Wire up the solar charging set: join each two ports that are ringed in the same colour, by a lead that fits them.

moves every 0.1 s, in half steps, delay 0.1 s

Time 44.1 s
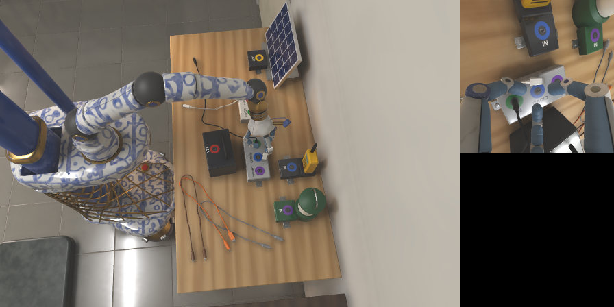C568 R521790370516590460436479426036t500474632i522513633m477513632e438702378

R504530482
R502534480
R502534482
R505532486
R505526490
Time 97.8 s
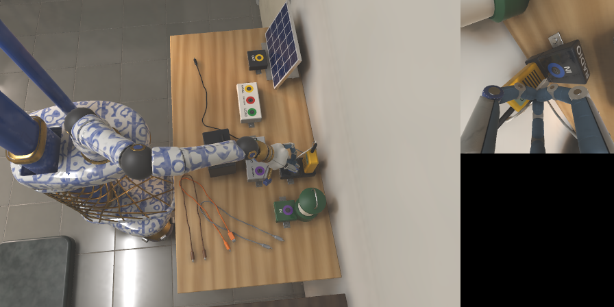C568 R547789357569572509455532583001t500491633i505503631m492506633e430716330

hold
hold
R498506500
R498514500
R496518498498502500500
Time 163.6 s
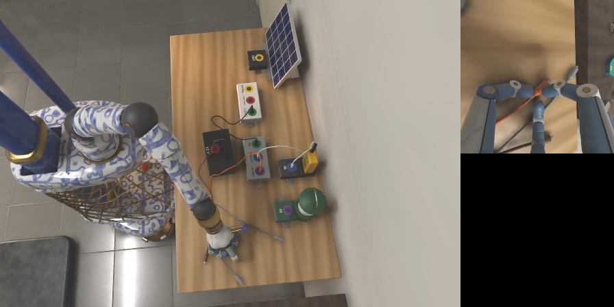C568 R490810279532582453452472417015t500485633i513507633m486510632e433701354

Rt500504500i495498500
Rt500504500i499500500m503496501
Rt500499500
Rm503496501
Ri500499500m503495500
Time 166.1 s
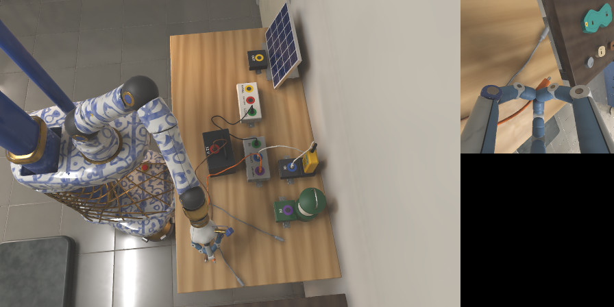C568 R469795279512582444423472443001t500490632i506503629m493506633e433696374

R412504526500544502500t500506496
R417510533500540502500
R421522539500534502500
R439534535500524502500
R470546523500504502500t500505497i496499498m508493494
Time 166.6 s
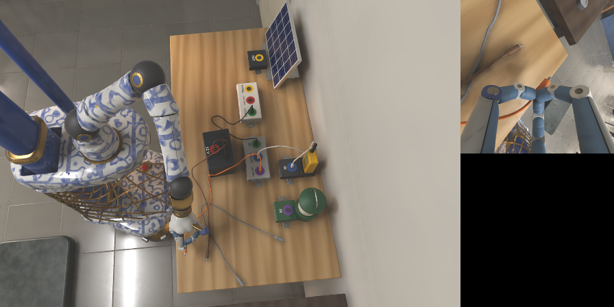C568 R448799287494582443409472470001t500490632i506503629m493506633e436700387

R501550506500488502500i497499499m507494495
R516542495500480500500
R519528492500482500500i496499498m508493494
R516516495500488500500t500506496i495498497m509492492
R510510497500492500500m508493493
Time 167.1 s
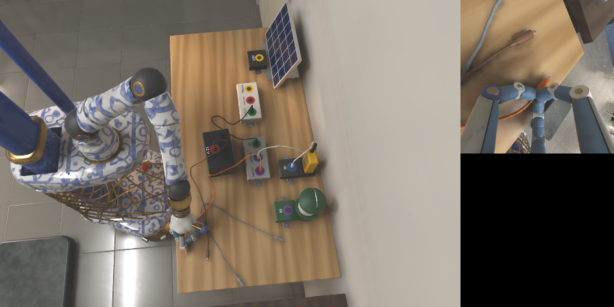C568 R450808287499582443413471459001t500490632i506503630m494506633e436700381

R504506500t500505497i497499498m507494494
R500502498t500504497i498500499m506494495
Rt500499499i503503501m500498497
Rt500492501i509506503m492502499
Rt500490500i511508503m489504499
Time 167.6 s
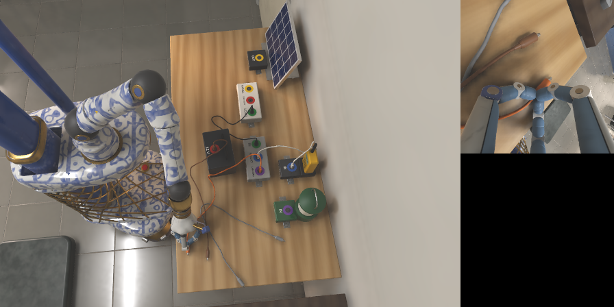C568 R451809287501582443414471457002t500489632i507503629m493506633e436700379

Rt500489502i511507503m488505501
Rt500491501i506504501m490505501
Rt500493501i502501500m491503501
Rm493502502
Rm494501502
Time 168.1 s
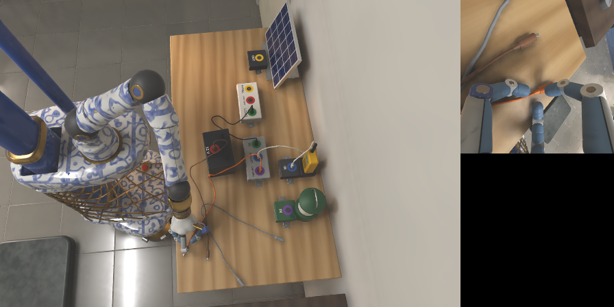C568 R451809287501582443414471457027t500478632i518510633m482511631e436699378

hold
Rt500501501i498499499m498500501
Rt500505499i495497497m503497498
Rt500507498i492495495m507495496
Rt500507497i492496495m508494495
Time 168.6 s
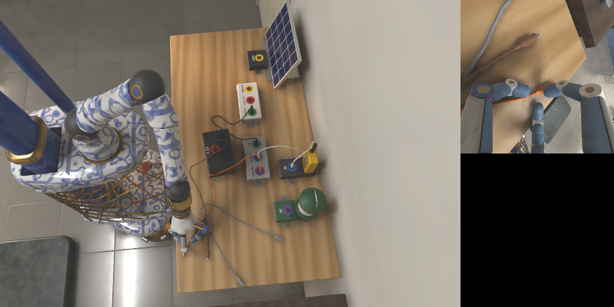C568 R451809287501582443414472457019t500482631i514508630m484510630e436699378

Rt500504499i496498498m505496498
Rt500501501i499500501m501499501
Rt500493504i508504505m494503505
R498496504t500491504m493504505
R499486510t500491503m493504504
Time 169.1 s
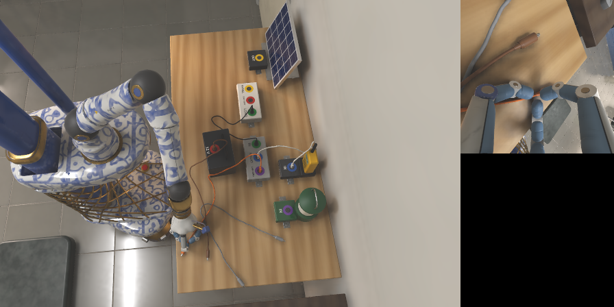C568 R451809287501582443414471457019t500481632i515509631m485509631e436699379

R503474514t500494502m494503503
R511464513500504500500t500501500m499501501
R527462516500514500500
R545466512500522500500t500503499m501499499
R556476501498524500500m501499499
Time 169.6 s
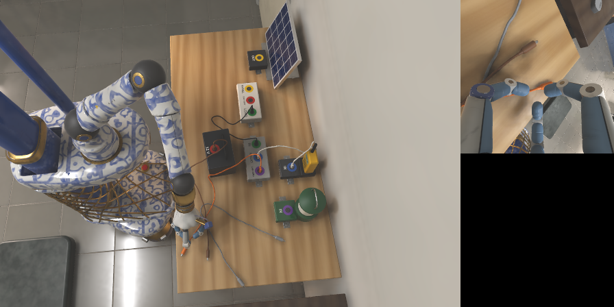C568 R455801291498582443412472463026t500478633i518510632m481511633e436700387

R557486485498524502500
R550494478500518502500
R538498479500512500500
R525498484500508498500
R515500489
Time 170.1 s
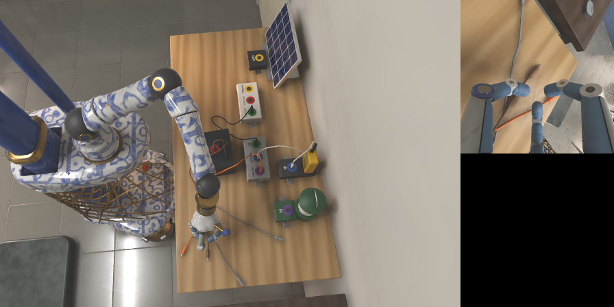C568 R468798287487582444407471479025t500479633i518510632m482510633e445716391

R508500495500502500500
hold
hold
hold
R500506498500492500500
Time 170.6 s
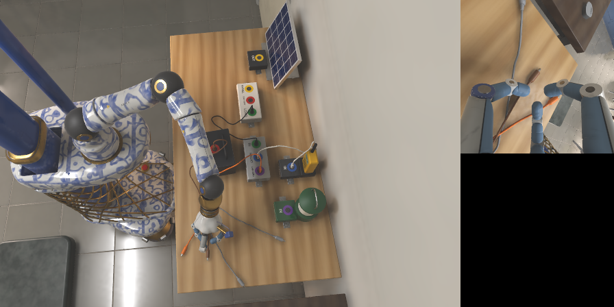C568 R469798286487582444407471480025t500479633i518510632m482510633e445717390

R500514498500484500500
R498520496500480498500
R497524494500480498500
R499530490500482498500
R501536486500482500500
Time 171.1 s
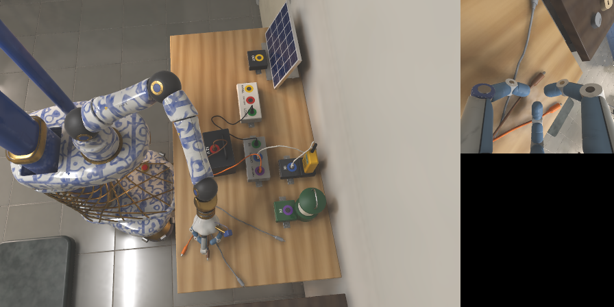C568 R469803285496582443410471466025t500479633i518510632m482510633e444714388

R499532484500488500500
R499524484
R499516488
R499516490
R499516492
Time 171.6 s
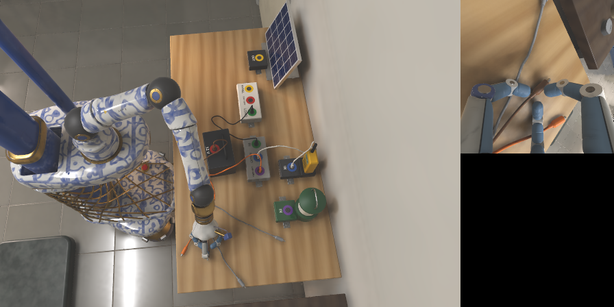C568 R469809282500582443413472460024t500480632i518510632m483511632e444713381

hold
hold
R499514494t500499502m498499502
R501512494t500501501i498499500m500498501
Rt500504501i496498500m502497501
Rt500504501
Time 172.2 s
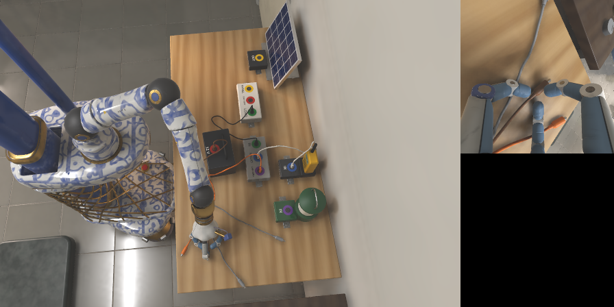C568 R469809282500582443413472460023t500481632i517510632m484511632e444713381

Rt500504501i496498500m502496501
Rt500503501i496498500m502496501
Rt500503501i496498500m502496501
Rt500503501i496498500m503496500
Rt500504500i500501500m503496500
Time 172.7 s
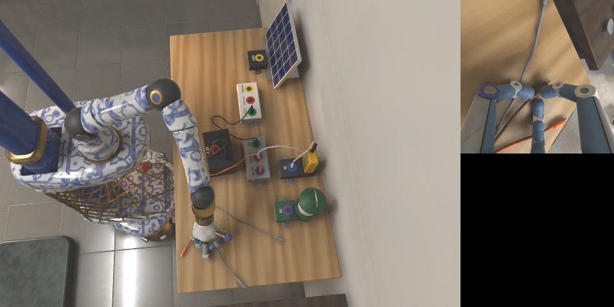C568 R469809281500582443413472460011t500487632i512507632m489509633e445713381

Rt500499500i500501500m503496500
Rm503496500
Rt500501499i498498499m501497498
Rt500504499i495497498m503497497
Rt500504498i494497497m503496496
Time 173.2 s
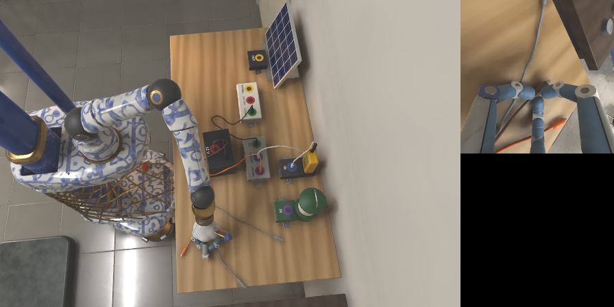C568 R469809281500582443413472460009t500487632i513507632m492507632e445713381

Ri495497497
Rt500503498i496498498m503496497
hold
Rt500504498i497498499m504495496
R498508498
R498502498t500505497i496497498m505494495
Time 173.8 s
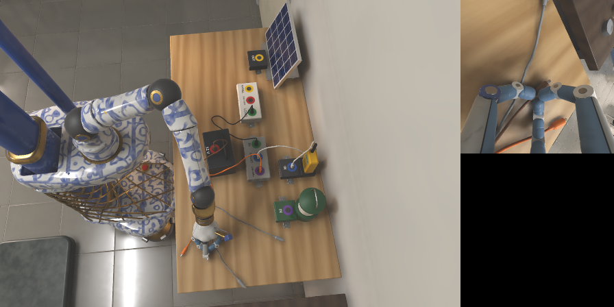C568 R469809281500582443413472460006t500488632i509505629m492507632e445713381

R498494498
R498486498t500507496i495497498m507494494
R496476502t500505498i497499500m506495496
R490466523504502500500t500504499i499500501m505496497
R480456548510506497500t500504498i499500500
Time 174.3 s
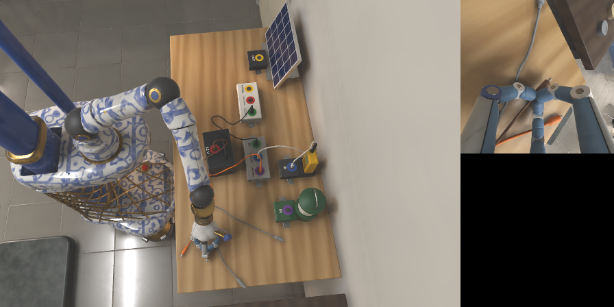C568 R468805283500582443413472460002t500490632i506503629m492506632e443710383

R470444569520512496500t500505497i498499499m506495495
R463436582530518493500t500506497i497498499m507494495
R458432590535524491500i496498498m508494494
R456434594539528491500t500507496i495498497m509493493
R456438600541528490500i495497497
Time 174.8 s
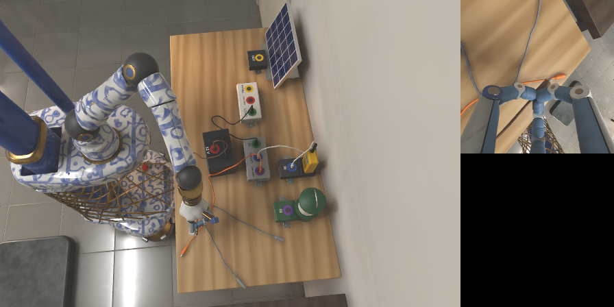C568 R459789305499594466405488471001t500491632i506503629m493506633e428692391

R457444602539528491500
R457446608535526491500
R464450612533524491500
R472454615529524491500
R478460616528522494500
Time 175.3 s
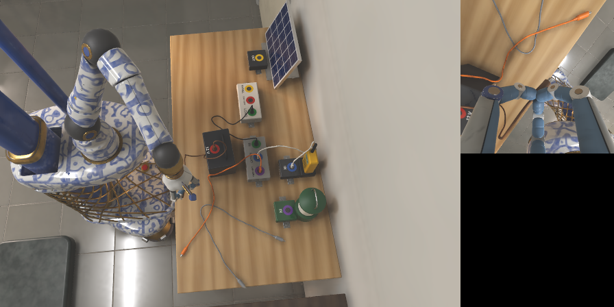C568 R449775334505600494400504491001t500491632i506503630m493506633e404677397

R484462620525522492500
R488466619523522492500
R497470623525522490500
R505476624525522490500
R517486625525524488500
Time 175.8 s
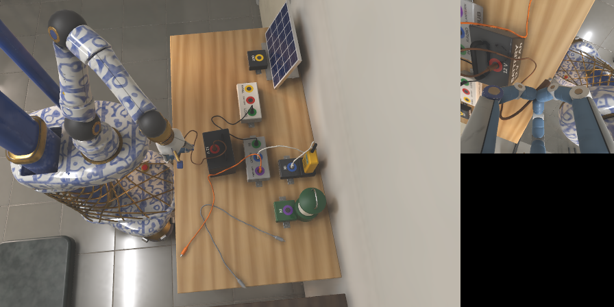C568 R448767366515598513402514513001t500491633i506503630m493506633e385675411

R531494624527526486500
R547500620525524484500
R560502615523524482500
R570504612523522482500e486512523
R577504606523522482500e495510514
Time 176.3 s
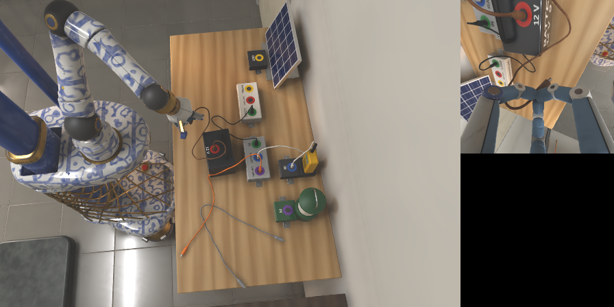C568 R461767397533591526410522537001t500491633i506503630m493506633e378680423

R585504595520522480500e507512515
R592506588520522476500e520516520
R601508576522524474500e534520521
R608512565524524474500e546530526
R609516557520522474500e555542535
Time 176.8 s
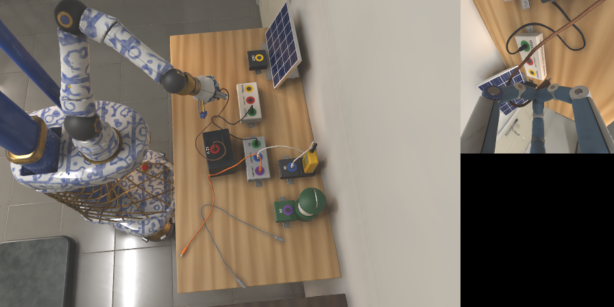C568 R487769418555577532424529558001t500491632i506503630m493506633e385686428

R609522553518522474500e558554543
R598534544518520474500e556568547
R579548535516516477500e550578550
R548560520511510483500e538574545
R519564508505506492500e527564536
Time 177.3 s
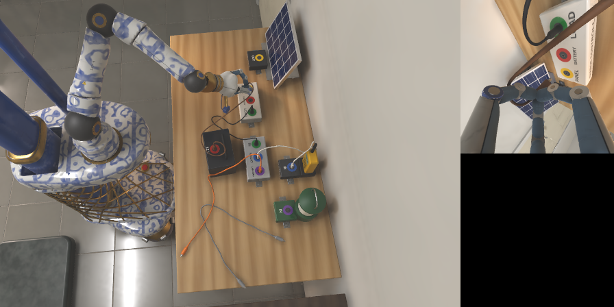C568 R509779428573561531440534573001t500491632i506503630m493506633e399702440

R502554502t500506496i496498498m508493494
R500538500t500505497i497499499m507494495
R500518498
R500506500
hold
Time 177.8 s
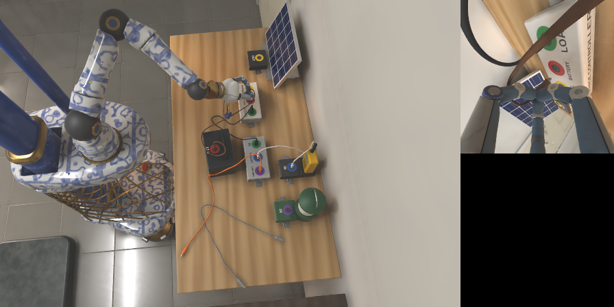C568 R509787428574560531441534574001t500491633i506503630m493506633e402709443

hold
R502508498498500500500t500507496i496498497m508493493
R501518494t500510493i492496494m512491489
R501522494496498500500i491495493m513491489
R504520496t500510493m513490488
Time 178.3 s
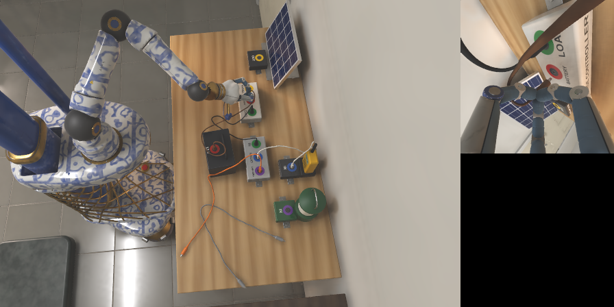C568 R510790427574560531441535573001t500491633i506503630m493506633e402710443

R506516499
R506512505
R505508508
R503508506
R502510504t500511492i490494492m514490487
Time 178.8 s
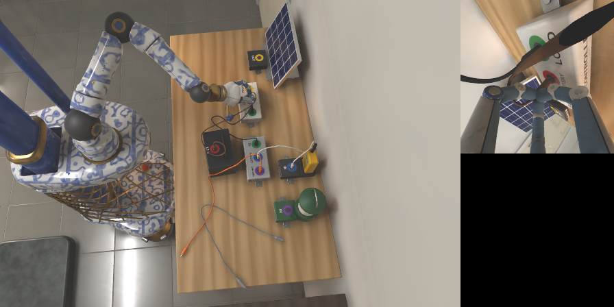C568 R511794428574561530441536572000t500491633i505503630m493506634e404714444

R500514502t500512491i489494491m516489485e503512506
R498516500500500502500t500513490i487493490m517488484e503516508
R498518500t500514490i487492489m518487483
R498518500
R498520502
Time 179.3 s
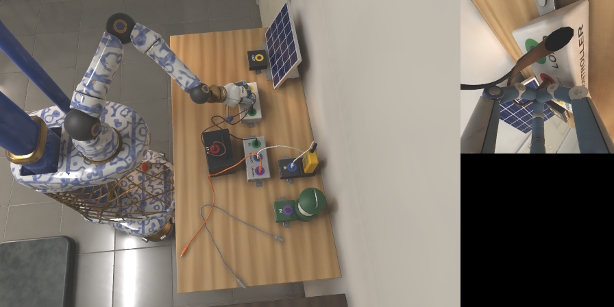C568 R511795428574561530441535573000t500491633i505503630m492506634e405716445

R500522504
R500524504
Rt500515489
hold
R500514502m519489483
